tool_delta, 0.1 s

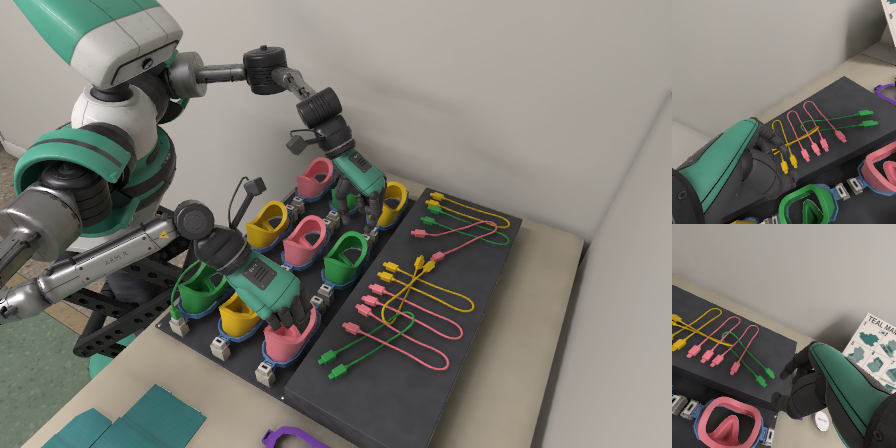R -69 602 453, 17 97 16, 82 -4 -57, 12, tips 15 28 125, 15 66 126, 7 44 74, -10 40 66, -21 39 59. L 42 583 641, -7 99 -12, -87 0 49, 16, tips 16 -25 124, 15 -69 126, 6 -43 74, -10 -41 66, -21 -39 60. Base. Camera 740, 0 67 74, 100 0 0

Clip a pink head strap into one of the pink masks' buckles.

R499499499500500500499t500500500i500500500m499500499r500500500l500501500 L501502499500500500501t500501500i500500500m500500500r500500499l500500500 B518495500
